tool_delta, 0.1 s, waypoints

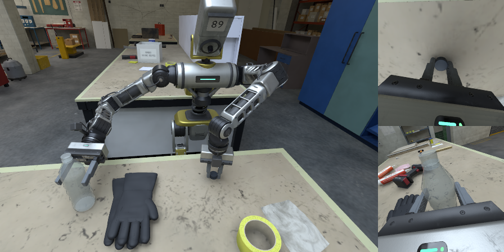R -316 407 366, -3 25 -97, -100 0 3, 63. L 110 510 503, 0 100 0, 99 0 -10, 28. Camera 523, 2 51 86, 100 -3 0

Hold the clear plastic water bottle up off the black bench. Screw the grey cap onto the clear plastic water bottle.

R519494493500499500495 L500500481499500499490
